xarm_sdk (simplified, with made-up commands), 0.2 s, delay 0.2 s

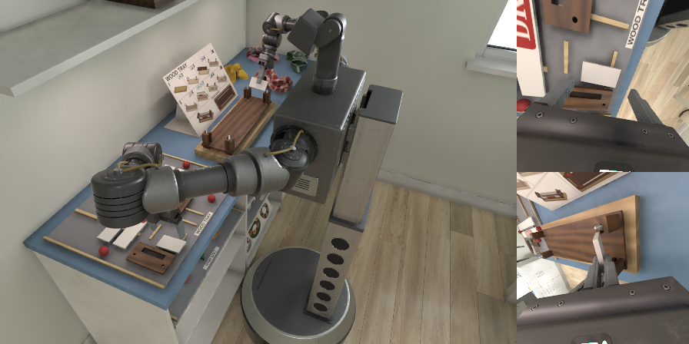R 465 -557 147, 6 57 -82, 5 -82 -57, 7. L 390 362 87, -12 0 -99, -99 1 12, 97. Base. Camera -108 885 948, 27 -69 -67, -92 -39 3
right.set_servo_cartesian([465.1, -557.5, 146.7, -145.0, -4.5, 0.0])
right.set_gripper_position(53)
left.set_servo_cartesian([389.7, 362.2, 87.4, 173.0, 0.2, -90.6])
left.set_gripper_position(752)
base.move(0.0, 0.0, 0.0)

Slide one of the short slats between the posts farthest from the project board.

right.set_servo_cartesian([464.0, -558.3, 139.8, -144.9, -4.9, -0.2])
right.set_gripper_position(0)
left.set_servo_cartesian([389.9, 362.0, 87.3, 173.0, 0.2, -90.6])
base.move(-0.1, 0.0, 0.0)
